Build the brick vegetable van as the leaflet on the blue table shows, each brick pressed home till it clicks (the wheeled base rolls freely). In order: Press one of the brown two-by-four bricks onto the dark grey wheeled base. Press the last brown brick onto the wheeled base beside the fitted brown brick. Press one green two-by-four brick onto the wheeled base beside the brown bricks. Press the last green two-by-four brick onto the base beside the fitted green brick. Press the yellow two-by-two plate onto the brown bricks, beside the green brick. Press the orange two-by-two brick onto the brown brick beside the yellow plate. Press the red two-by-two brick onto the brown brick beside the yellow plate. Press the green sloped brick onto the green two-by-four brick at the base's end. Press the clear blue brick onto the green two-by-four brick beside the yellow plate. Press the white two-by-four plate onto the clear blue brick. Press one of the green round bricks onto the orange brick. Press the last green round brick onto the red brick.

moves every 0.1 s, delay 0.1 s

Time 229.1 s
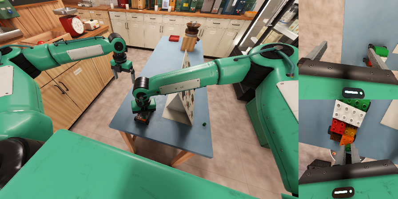C550 R495623321500600500599500515014e582539311 L462602374500600500594500465110e381549330 E517550

R501503498
R501504499
R501505499
hold
hold
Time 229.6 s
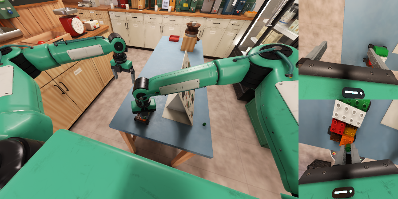C550 R495623321500600500599500515014e582539311 L462602374500600500594500465110e381549330 E517550

R501503499500500500500
R501501499
hold
hold
R501499499
